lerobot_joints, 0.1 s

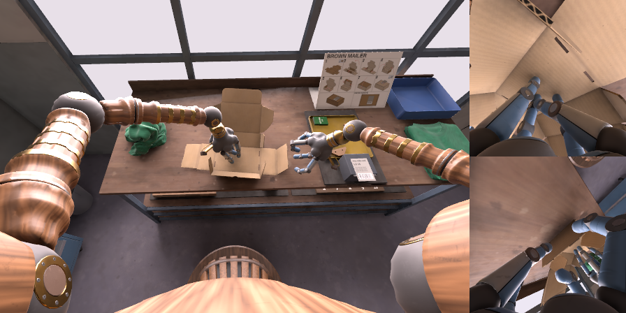R joints 73 71 -119 93 104 -45 -70, 607 -317 64, 11 57 -82, 16 80 58, 15, tips 0 0 179, 73 0 168, 0 34 132, -73 0 168. L joints 25 74 -119 85 82 -48 -34, 647 1 30, -2 -25 -97, 12 96 -25, 0, tips 0 -27 161, 32 -6 190, -1 -36 190, -32 -3 189. Torso joints 480. Base. Head -2 59. Camera 101 -4 909, 52 -1 -85, -3 -100 0
{"right_j1.pos": 72.7, "right_j2.pos": 70.5, "right_j3.pos": -118.5, "right_j4.pos": 92.7, "right_j5.pos": 103.8, "right_j6.pos": -45.4, "right_j7.pos": -70.4, "right_grip.pos": 8, "right_thumb_x.pos": 0.0, "right_thumb_y.pos": -0.2, "right_thumb_z.pos": 178.8, "right_index_x.pos": 73.2, "right_index_y.pos": 0.1, "right_index_z.pos": 167.8, "right_middle_x.pos": -0.1, "right_middle_y.pos": 34.1, "right_middle_z.pos": 131.8, "right_ring_x.pos": -72.5, "right_ring_y.pos": 0.0, "right_ring_z.pos": 167.6, "left_j1.pos": 25.0, "left_j2.pos": 73.9, "left_j3.pos": -118.6, "left_j4.pos": 84.9, "left_j5.pos": 82.5, "left_j6.pos": -48.3, "left_j7.pos": -33.5, "left_grip.pos": 0, "left_thumb_x.pos": 0.0, "left_thumb_y.pos": -26.8, "left_thumb_z.pos": 161.2, "left_index_x.pos": 31.6, "left_index_y.pos": -5.7, "left_index_z.pos": 190.0, "left_middle_x.pos": -0.9, "left_middle_y.pos": -35.9, "left_middle_z.pos": 190.4, "left_ring_x.pos": -32.3, "left_ring_y.pos": -3.1, "left_ring_z.pos": 189.4, "t1.pos": 480.1, "forward.pos": 0.0, "left.pos": 0.0, "turn_left.pos": 0.0, "pan.pos": -1.8, "tilt.pos": 58.6}

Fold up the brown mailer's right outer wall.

{"right_j1.pos": 72.1, "right_j2.pos": 70.7, "right_j3.pos": -118.6, "right_j4.pos": 92.6, "right_j5.pos": 103.5, "right_j6.pos": -45.5, "right_j7.pos": -70.1, "right_grip.pos": 7, "right_thumb_x.pos": 0.0, "right_thumb_y.pos": 0.5, "right_thumb_z.pos": 178.9, "right_index_x.pos": 78.2, "right_index_y.pos": 0.1, "right_index_z.pos": 169.8, "right_middle_x.pos": 0.1, "right_middle_y.pos": 34.7, "right_middle_z.pos": 132.6, "right_ring_x.pos": -77.5, "right_ring_y.pos": 0.0, "right_ring_z.pos": 170.6, "left_j1.pos": 24.2, "left_j2.pos": 72.7, "left_j3.pos": -118.9, "left_j4.pos": 83.1, "left_j5.pos": 83.3, "left_j6.pos": -48.5, "left_j7.pos": -34.6, "left_grip.pos": 0, "left_thumb_x.pos": 0.0, "left_thumb_y.pos": -27.9, "left_thumb_z.pos": 160.1, "left_index_x.pos": 47.7, "left_index_y.pos": -2.7, "left_index_z.pos": 191.0, "left_middle_x.pos": -0.9, "left_middle_y.pos": -32.3, "left_middle_z.pos": 189.6, "left_ring_x.pos": -47.5, "left_ring_y.pos": 2.9, "left_ring_z.pos": 191.8, "t1.pos": 478.9, "forward.pos": 0.0, "left.pos": 0.0, "turn_left.pos": 0.0, "pan.pos": -1.8, "tilt.pos": 58.6}
